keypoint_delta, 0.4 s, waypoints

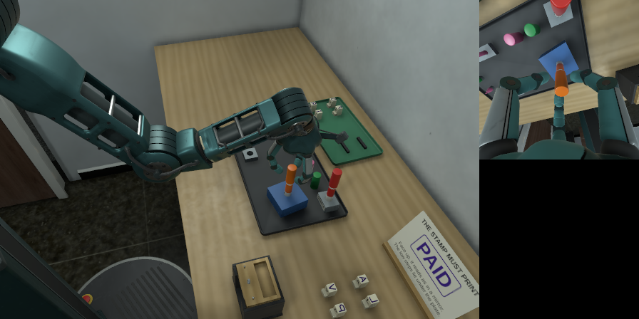R 123 621 520, -3 100 -2, -59 -3 -81, 41, tips 0 -27 152, 26 15 152, -25 14 152. Base. Camera 757, -1 75 67, 100 1 0

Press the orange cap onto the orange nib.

R497481499498501497503501504t500499500i499499500m500500500 B500500500
